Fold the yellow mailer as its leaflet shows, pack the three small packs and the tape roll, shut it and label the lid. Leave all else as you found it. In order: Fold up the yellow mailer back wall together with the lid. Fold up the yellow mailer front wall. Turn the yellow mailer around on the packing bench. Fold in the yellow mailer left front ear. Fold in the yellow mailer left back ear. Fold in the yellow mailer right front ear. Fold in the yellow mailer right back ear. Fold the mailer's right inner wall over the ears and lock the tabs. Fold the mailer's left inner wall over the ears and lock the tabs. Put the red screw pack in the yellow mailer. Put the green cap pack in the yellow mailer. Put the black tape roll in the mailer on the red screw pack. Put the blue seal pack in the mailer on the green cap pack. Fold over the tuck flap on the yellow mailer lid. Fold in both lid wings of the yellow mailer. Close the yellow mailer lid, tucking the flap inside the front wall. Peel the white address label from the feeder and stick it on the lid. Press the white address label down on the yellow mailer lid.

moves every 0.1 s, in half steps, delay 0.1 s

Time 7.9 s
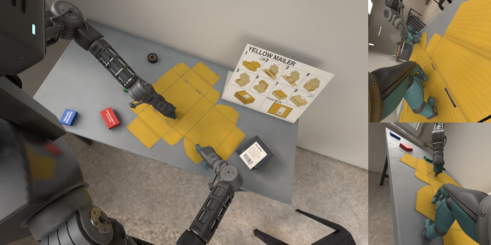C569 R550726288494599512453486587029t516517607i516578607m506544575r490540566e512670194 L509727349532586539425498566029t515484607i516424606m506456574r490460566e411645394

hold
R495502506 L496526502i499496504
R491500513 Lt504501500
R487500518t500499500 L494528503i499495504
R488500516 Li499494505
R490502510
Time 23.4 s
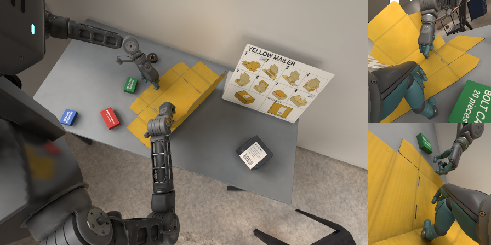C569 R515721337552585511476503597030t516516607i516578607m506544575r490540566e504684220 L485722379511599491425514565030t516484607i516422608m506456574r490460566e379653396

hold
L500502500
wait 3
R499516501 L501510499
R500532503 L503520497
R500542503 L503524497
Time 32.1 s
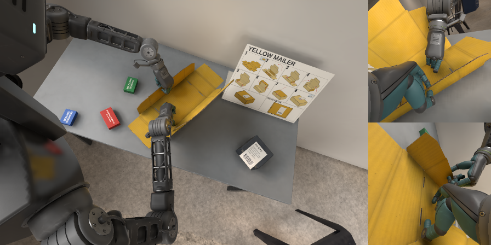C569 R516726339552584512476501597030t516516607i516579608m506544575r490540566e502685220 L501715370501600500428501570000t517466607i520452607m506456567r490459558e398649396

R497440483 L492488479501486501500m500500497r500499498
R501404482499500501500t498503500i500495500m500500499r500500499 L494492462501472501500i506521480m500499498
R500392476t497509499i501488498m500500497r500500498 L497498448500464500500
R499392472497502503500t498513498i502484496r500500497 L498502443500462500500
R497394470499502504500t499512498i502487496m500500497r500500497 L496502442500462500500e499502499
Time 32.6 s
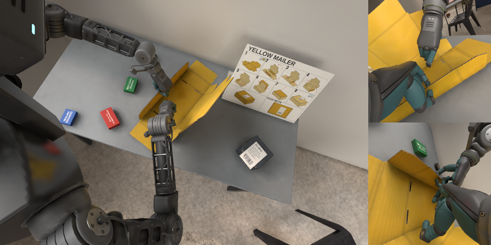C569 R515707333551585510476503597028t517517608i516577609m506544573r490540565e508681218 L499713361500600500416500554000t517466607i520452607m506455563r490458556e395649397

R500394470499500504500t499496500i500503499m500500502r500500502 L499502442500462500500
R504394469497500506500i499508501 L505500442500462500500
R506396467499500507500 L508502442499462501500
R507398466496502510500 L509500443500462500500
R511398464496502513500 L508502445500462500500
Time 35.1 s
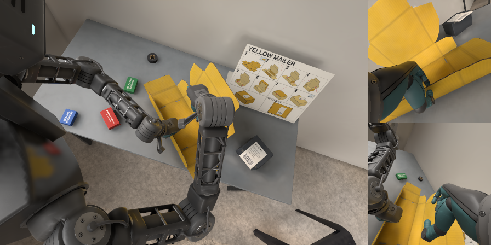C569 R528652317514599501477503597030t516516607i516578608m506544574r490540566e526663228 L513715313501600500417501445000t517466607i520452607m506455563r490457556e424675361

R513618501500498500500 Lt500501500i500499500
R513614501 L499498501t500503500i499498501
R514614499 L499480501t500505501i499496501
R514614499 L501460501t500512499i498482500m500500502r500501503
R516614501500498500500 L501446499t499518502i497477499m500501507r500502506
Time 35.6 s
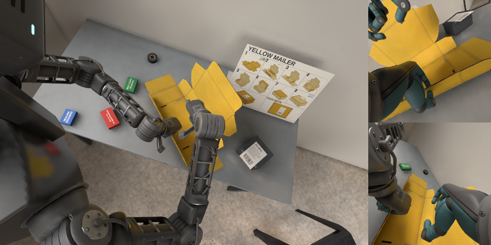C569 R532682317514599500476503597030t516516607i516578608m506544574r490540566e518672216 L513711314500600500417500444007t516472608i519445608m506455563r490457557e425674361

R516614501e464528477 L496448504497502497500t497517506i497477500r500503507
R514612499 L474460534483504489500t498510505i498486500m500500506r500502506
R511612502 L450474568468504481500t500502499i499494500m500500505r500501504e393506583
R510614504500498500500 L436486590464504477500t501496495m500500504e358502595
R510606504 L439490596465506479500m500500503e350488585
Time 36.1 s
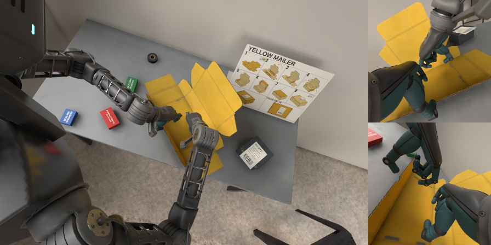C569 R535712318514599500475503597030t516516607i516578608m506544574r490540566e510678212 L505702324512598482415500447032t515486609i516422608m506456573r490460565e408673375

R510566498 L444496593468506481500e353476571
R506524497501500499500 L447502593472504483500t501500499e359462558
L447510595474504484500e370450546
L449514597475504485500e381442537
L451522594477504487500e399438529
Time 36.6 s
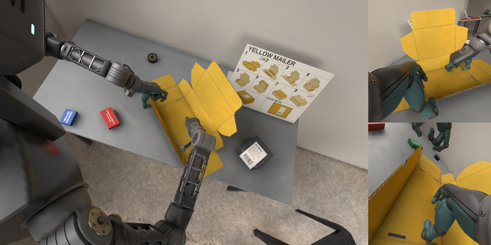C569 R537721317514599501474503597030t516516607i516578608m506544574r490540566e508680211 L491702347524587458413500451030t516484607i516422608m506456574r490460566e373663390

L455532589478502488500
L458550578480502489500
L463560564480502489500
L477544539
hold
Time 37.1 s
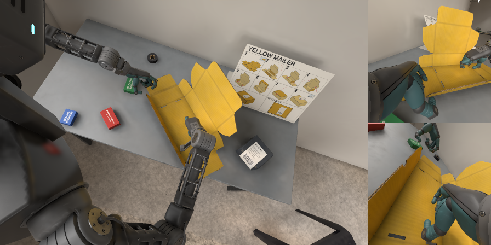C569 R537721318514599501474503597030t516516607i516578608m506544574r490540566e508680211 L481713365530577444412500453030t516484607i516422608m506456574r490460566e359652393

hold
L500502497500500500500
hold
L500500500
hold
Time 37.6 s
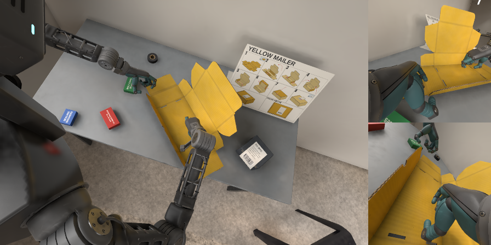C569 R537721318514599501474503597030t516516607i516578608m506544574r490540566e508680211 L481713365531577443412500453030t516484607i516422608m506456574r490460566e359652393

hold
hold
L504498501
L506498503
hold
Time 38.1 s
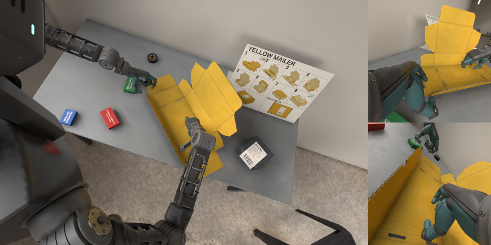C569 R537721317514599501474503597030t516516607i516578608m506544574r490540566e508680211 L482713365531577443412500453030t516484607i516422608m506456574r490460566e359652393

hold
R500504500 L503504497
R503518503 L515524484
R506534505 L530548471
R509542505 L538558470
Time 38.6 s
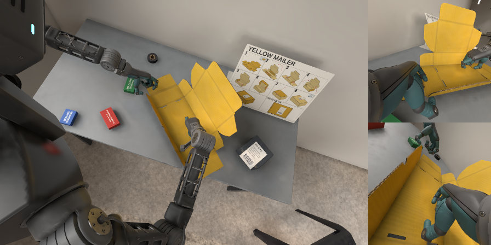C569 R537724318514599501474503597030t516516607i516578608m506544574r490540566e507680212 L485718363531577443412500453030t516484607i516422608m506456574r490460566e363657391

R509540502 L543550483
R506526503 L557520509
L575492525
R501522499i499502502 L583476514
Rt499500500i499502503 L581476483
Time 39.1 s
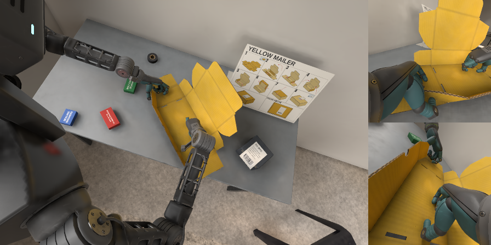C569 R539727320515599501474502597029t517516607i516576606m506544574r490540566e507681214 L501722364531577443412500453030t516485607i516422608m506456574r490460566e378664389

Ri499503503 L570482448t500499500e564528481
L554492430
L531502428
Ri499504504 L506508443
Rt498500500 L489502503
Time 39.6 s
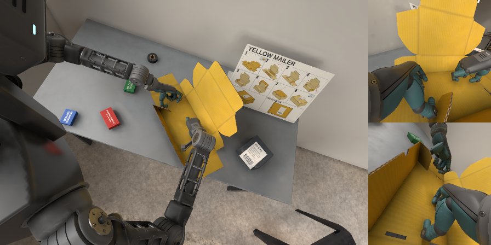C569 R539727319515599502475502597029t517516607i516577606m506544574r490540566e507681213 L513720349530577443412500453029t515484607i516422608m506456574r490460566e389672383

L481496567
Ri499504504 L490502605t501500499
L500514609
Ri498506505 L503518606
L504512607t499501500
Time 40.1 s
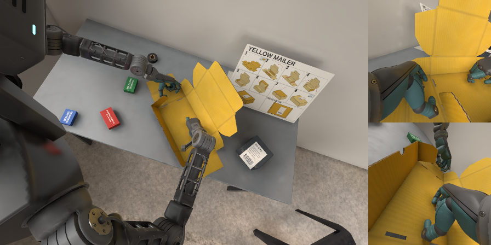C569 R539727320514599503474501597029t515516607i516576606m506544574r490540566e507681213 L512722371531577443412500453029t517483607i516422608m506456574r490460566e388663390

L526508595
Ri498507505 L551506569
L563508509e567504483
Rt500499500i498508505 L551510457
L503506440
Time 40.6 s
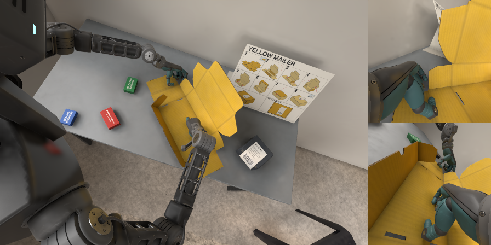C569 R539727320514599503474501597029t515516607i516576606m506544574r490540566e507681213 L523724382531576443412500453030t516484607i516422608m506456574r490460566e401662388

Ri498509506 L453496451
Ri498510506 L432488438
Rt501500500i498511505 L443482423
Ri498512505 L470478415
L498484411
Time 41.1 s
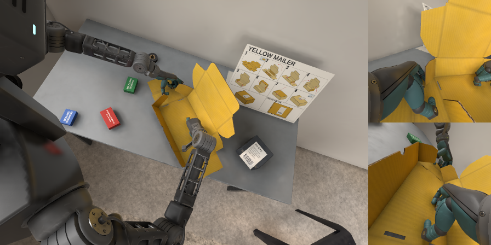C569 R539727319514599503474501597029t515516607i516575607m506544574r490540566e507681213 L513720365531577444412500452030t516484607i516421608m506456574r490460566e389663390

Ri498513505 L531496417
L551508430
Ri498513505 L545518454509500505500
L529522475520500513500i500501499
Ri498513505 L512526490528500517500
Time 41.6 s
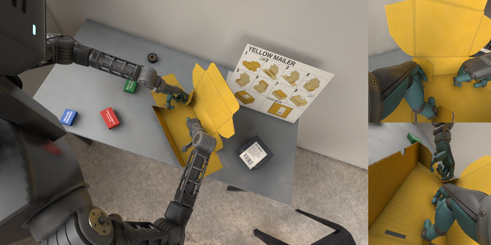C569 R539727319514599503474501597029t516516607i516577607m506544574r490540566e507681213 L523723350528581449412500452030t516484607i516423607m506456574r490460566e400670382

L504528496531502520500t501500500
L497530497533502523500
Ri498514505 L497526497532500521500i500499501e538494489
L497516497520500513500
L496516499509500505500
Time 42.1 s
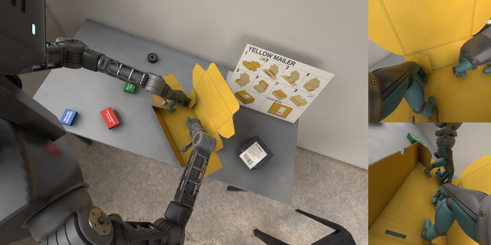C569 R539727319514599503474501597029t516516607i516577607m506544574r490540566e506681213 L523727350513595471412497453029t517484607i516424607m506456574r490460566e409670379

hold
Lt499500500i499498501
R493518499 L496518499i499497501
R493494499 L501520501500504500500
R493470493493502502500 L507522504500506500500i499497502
R492470468495518512500 L507522504i499496502
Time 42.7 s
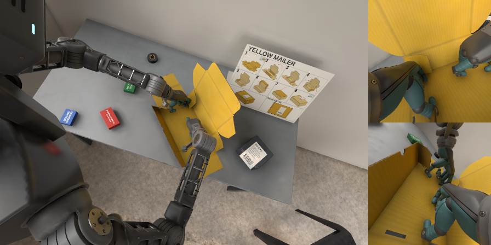C569 R538725319514599502474502597034t516516607i515586611m506544574r490540566e507680213 L524727350512595471411497454029t517484607i516424607m506456574r490460566e410669379

R493478439497538521500i501494498 L503522503501502501500t497499500
R490490423497548527500i502489496
R490488425498548528500i502490496 Li499495502
R496484431503548530500i501494498
R499480434505548530500e461496439 L496522499499500501500t496500500
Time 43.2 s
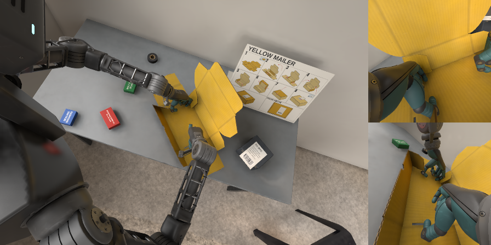C569 R535720303493600499508502600031t516516607i516579608m506544574r490540566e501679197 L525727351512595471410498456029t518484607i516423607m506456574r490460566e411669379

R499480436507546528500e455496442 Li499495503
R498480441510546528500 Lt495500500
R499480442511548526500 Li499494503
R498482443514548526500
R498484449516546523500 Lt495499500
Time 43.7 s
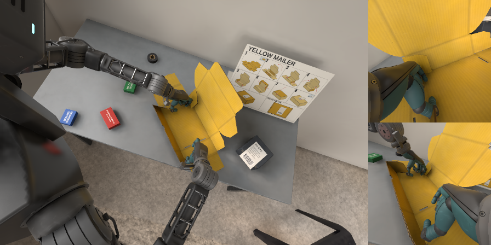C569 R534714288471595516549501587030t516516607i516578608m506544574r490540566e487678182 L525727351512595471411498455029t517484607i516423607m506456574r490460566e411669379

R495488455518546522500 Li499494503
R493492458519548520500e407512480
R491498459522548520500 Li499494503
R490506464525548517500
R488516475523544513500 Li499494503
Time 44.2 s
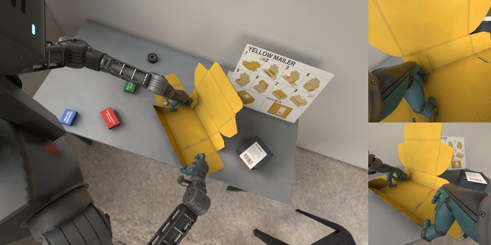C569 R533712278467582546581500558030t516516607i516578608m506544574r490540566e463680177 L525727351512595471411498455029t516484607i516423607m506456574r490460566e411669379

R482540505514528508500
R480558536 Lt495500500
R498558547 Li499494504
R521542542
R546510542
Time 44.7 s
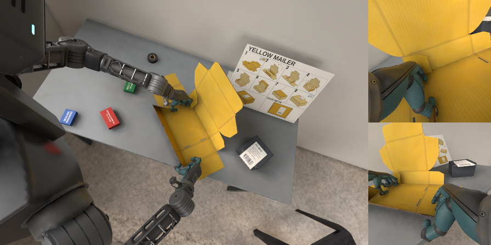C569 R531723283472576558590500544030t516516607i516578608m506544574r490540566e456685185 L525727351512595471411498455029t516484607i516423607m506456574r490460566e411669379

R554480553
R541468571 Li499493504
R517472584t500501500 Li499492503
R486484588 L493524502
R466496581
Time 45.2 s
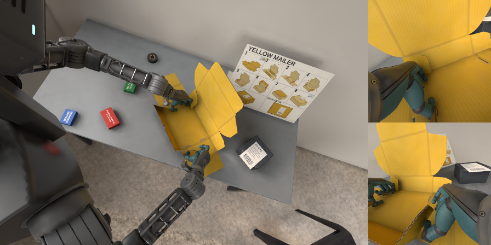C569 R540719300472576558590500544030t515516607i516578608m506544574r490540566e467692199 L525727351513595471411498455029t515484607i516423608m506456574r490460566e411669379

R467502551
R485504516
R520500467
R551502433t501500499e523486464
R578514433
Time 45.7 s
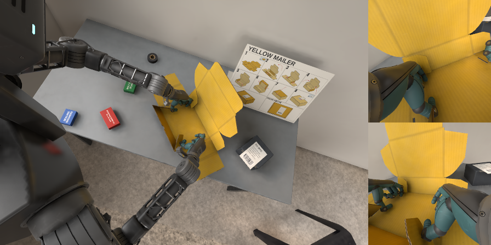C569 R538719305472576558590500544029t516516607i516578608m506544574r490540566e467692200 L525727351513595471411498455029t515484607i516423608m506456574r490460566e411669379

R593528450
R596524450t500499500 Lt497500500i499492503
R590512444t499499500
R583510478
R572510526
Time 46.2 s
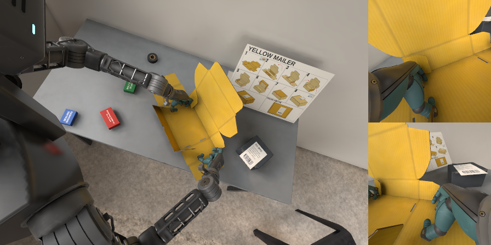C569 R561723290472576558590500544029t516516607i516578608m506544574r490540566e482688198 L525727351513595471411498455029t515484607i516422607m506456574r490460566e411669379

R532508560
R483504563
R436500528 Lt498501500
R410496491 Lt500501500i499495503
R410484479 Lt500502500i499496503
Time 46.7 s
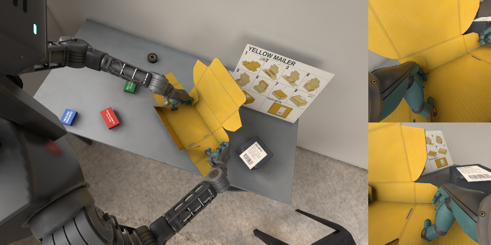C569 R561724300472576558590500544030t516516607i516578607m506544574r490540566e481690202 L526727352513595472410499455030t514482607i516419608m506456574r490460566e411669379

R412478503 Li498498503
R421482541 Lt501503500i499498503
R437492565 Li499499503
R464502581 Lt502504501i499500503
R485510584
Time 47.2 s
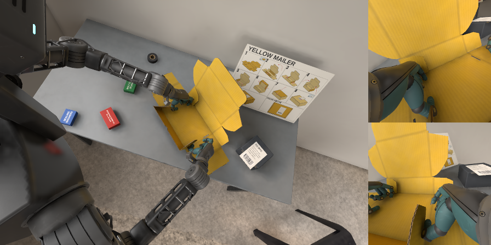C569 R543720308472576558590500544030t515516607i516577607m506544574r490540566e471693205 L526727352513595472410499456030t514483607i516419608m506456574r490460566e411669379

R495510555 Lt502504501i499501503
R495506520t501500500 Lt502503500
Lt502502500i499500502
Lt502502500i499501502
hold
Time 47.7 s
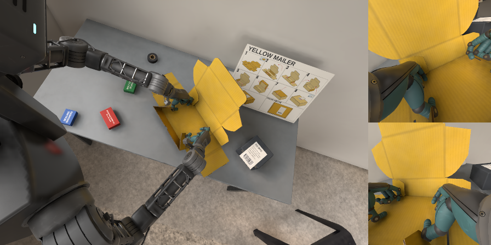C569 R542721318472576558590500544029t516516607i516577607m506544574r490540566e472695212 L526727352513595472410499456032t516485607i516420608m506456574r490460566e411669379

Lt502501500
R494504495t500499500 Li500502501
R491504492
hold
Lt500500499i500503501
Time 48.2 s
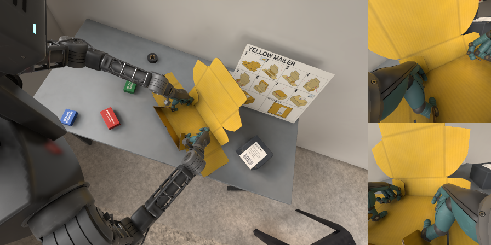C569 R541721317472576558590500544030t516516607i516577607m506544574r490540566e472695211 L526727352513595472410499456032t517485607i516420608m506456574r490460566e411669379

hold
hold
Li499504501
Lt499500499
R505498483500498500500e503498494 L488526492
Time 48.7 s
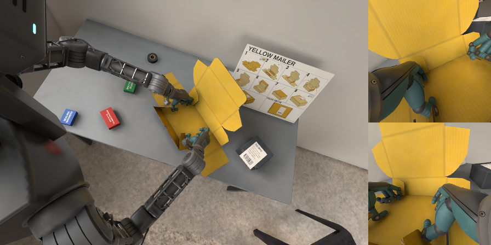C569 R541721317472576558590500544030t516516607i516577607m506544574r490540566e472695211 L526727352513595472410499456030t517484607i516422607m506456574r490460566e411669379

R518490457500494500500 L487532493
R542496443500500500500 L488534492
R567514451499516501500 Lt498500500
R577524455499530501500
R574518440500534500500
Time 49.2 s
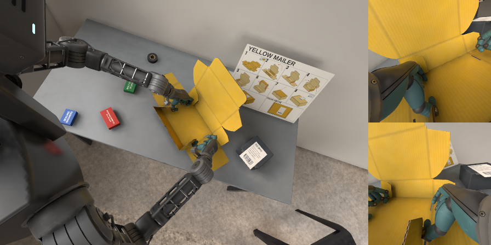C569 R555722307476576560593500536030t516516607i516577607m506544574r490540566e475693208 L526727352513595471410499456030t517484607i516422607m506456574r490460566e411669379

R564512437499534499500
R558508455499532499500 Lt498500500
R552506485500524500500 Li499502502
R548504507500512500500
R540504521
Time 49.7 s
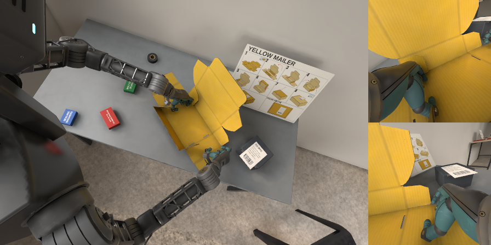C569 R571724299491576564599500514030t516516607i516577607m506544574r490540566e476694213 L526727352512595471410498456029t516484607i516423607m506456574r490460566e411669379

R527502533
R504502534 L487534493
R481504529500496500500 Lt497500500
R460502514500488500500 Li499501502
R442498492500478500500
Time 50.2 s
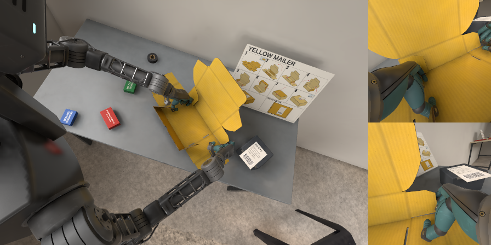C569 R572724306489576564599500517031t516516607i516578608m506544575r490540566e479694218 L526727352512595471410498456029t516484607i516423607m506456574r490460566e411669379

R427492484500470500500
R416490491499464501500m500498499 Li499499502
R414488508500462503500i500495499 Lt499500500
R419488526500464503500 Li499498502
R435488538499472501500i500497500 Lt500501500
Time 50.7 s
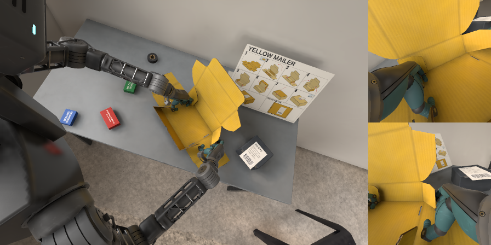C569 R554720306473576558590499543030t516516607i516578607m506543574r490540566e479692205 L526727351512595471410498456028t515483607i516424607m506456574r490460566e411669379

R448492547499482501500m500501501 Li499498502
R463502561500490503500 Li499497502
R480512569
R492514555500498500500t500501500 Lt501502501
R497508527i500501500 Li499497503
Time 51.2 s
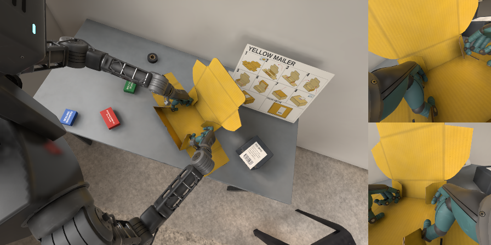C569 R546721321467576555586500551029t516516607i516576607m506544575r490540566e481693214 L526727351512595471410498456028t515483606i516424607m506456574r490460566e411669379

Li498496503
hold
Ri500501500
R497502497t500499500i500502500 Li498495502
Lt501503500
